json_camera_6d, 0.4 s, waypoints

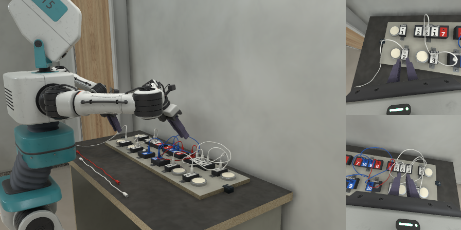R 47 85 1391, 51 72 47, 56 14 -81, 18. L -299 76 1759, 26 76 60, 77 21 -60, 19. Base. Camera 554, -3 -98 -21
{"right": {"position": [0.047, 0.085, 1.391], "rotation": [0.653, -0.680, 0.333, 0.562, 0.142, -0.815], "gripper": 0.018}, "left": {"position": [-0.299, 0.076, 1.759], "rotation": [0.584, -0.613, 0.533, 0.771, 0.212, -0.601], "gripper": 0.019}, "base": [0.000, 0.000, 0.000]}

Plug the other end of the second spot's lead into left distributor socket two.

{"right": {"position": [0.047, 0.085, 1.391], "rotation": [0.653, -0.680, 0.333, 0.562, 0.142, -0.815], "gripper": 0.018}, "left": {"position": [-0.349, 0.049, 1.754], "rotation": [0.790, -0.381, 0.480, 0.607, 0.371, -0.703], "gripper": 0.019}, "base": [0.000, 0.000, 0.000]}
